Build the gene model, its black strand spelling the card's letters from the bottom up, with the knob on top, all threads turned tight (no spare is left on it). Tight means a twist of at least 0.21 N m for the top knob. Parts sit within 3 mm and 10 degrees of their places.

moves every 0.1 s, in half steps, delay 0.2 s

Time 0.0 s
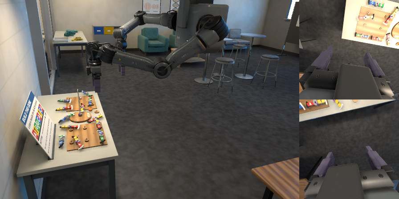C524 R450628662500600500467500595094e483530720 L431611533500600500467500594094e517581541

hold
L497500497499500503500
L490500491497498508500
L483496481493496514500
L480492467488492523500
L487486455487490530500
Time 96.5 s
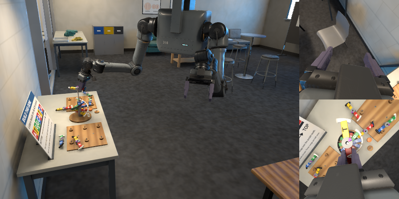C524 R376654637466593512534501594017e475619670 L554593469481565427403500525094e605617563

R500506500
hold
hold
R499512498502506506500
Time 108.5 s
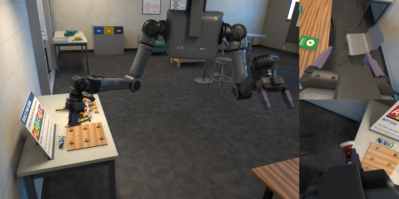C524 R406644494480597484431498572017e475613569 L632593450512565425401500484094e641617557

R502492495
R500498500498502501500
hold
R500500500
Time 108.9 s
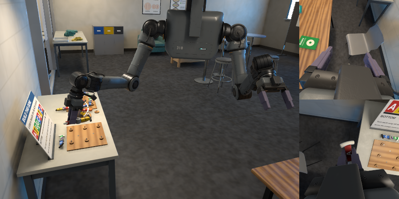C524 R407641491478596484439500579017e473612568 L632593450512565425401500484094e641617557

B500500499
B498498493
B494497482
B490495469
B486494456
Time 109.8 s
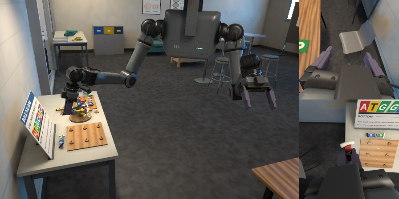C524 R389641525476596487452500588017e465612595 L605593449500565424400500500094e629617553

B478483426
B478481427
B479480430
B482481436
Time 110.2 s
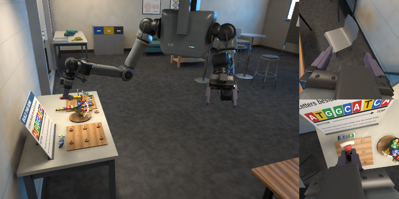C524 R370641578473596493473500596017e460612629 L564593455484565426402500522094e610617551

B486483443
B489485453
B492488464
B496493477
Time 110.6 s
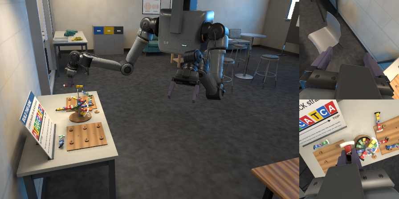C524 R362641625473596498492500600017e459612656 L529593468470566431408500540094e593617553

B499498490
hold
hold
hold
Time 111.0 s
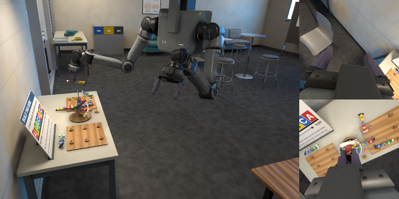C524 R360641640472596500498500600017e460612662 L518593473466565433411500545094e589617553

hold
hold
R500508500
R503518501
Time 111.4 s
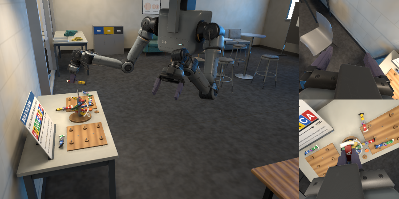C524 R361641639472596500498500600017e460612662 L518593472466565433411500545094e589617554

R505530502
R503538503
R503532501
R500520500
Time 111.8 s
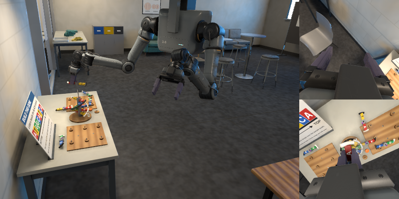C524 R361646640473596500498500600017e462613662 L518593473466565433411500545094e589617554

hold
R500502500
hold
hold
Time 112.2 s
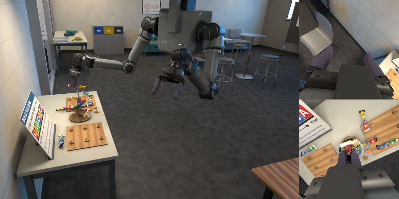C524 R361650640472596500498500600017e462614662 L518593473466565433411500545094e589617554

R500502500
R500506500
R500508500
R500510500
R500510500
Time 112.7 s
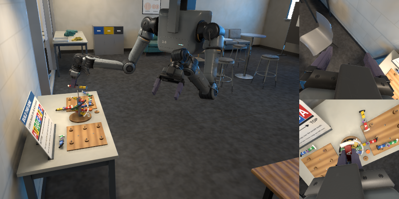C524 R361651640472596500498500600017e463614662 L518593473466565433411500545094e589617554

R500512500
R500512500
R502510499
R502510499
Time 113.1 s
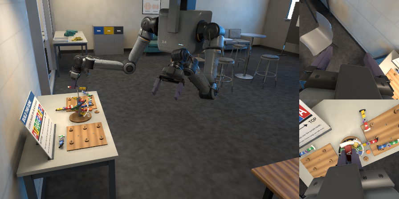C524 R361654640472596500498500600017e463614661 L518593473466565433411500545094e589617554

R500512500500500496500
R500512500
R500508500500500496500
hold
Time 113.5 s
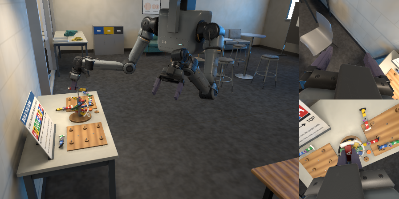C524 R361656640474597500498500600017e463614661 L518593473466565433411500545094e589617554

hold
R500502500
R500514500500500496500
R500528500501500491500
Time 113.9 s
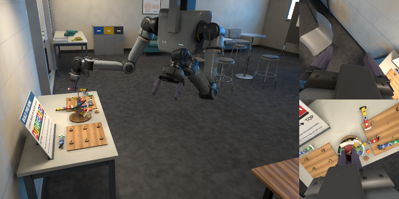C524 R361657640475597500498500600017e462614661 L518593473466565433411500545094e589617554

R500546500
R500556500
R503550501
R500534500
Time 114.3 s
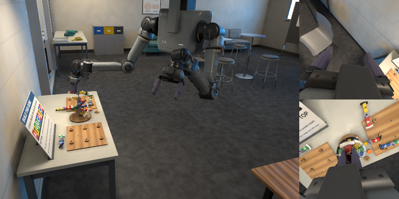C524 R361666640479598500498499600017e461613659 L518593473466565433411500545094e589617554

R500522500
R500512500
hold
hold
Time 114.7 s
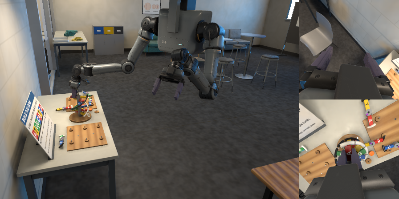C524 R361672640479598500498499600017e461613659 L518593473466565433411500545094e589617554

R500500500500500500510
hold
hold
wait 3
R500498500
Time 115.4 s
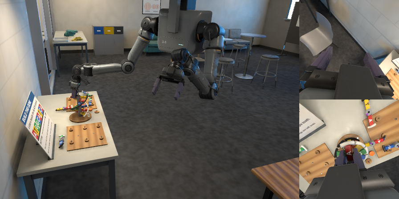C524 R361672640479598500498500600027e461613659 L518593473466565433411500545094e589617554

R503482501500502500500
R503464507500506500500
R490464537499524503500
R476480571497544503505
R471510601496556506500
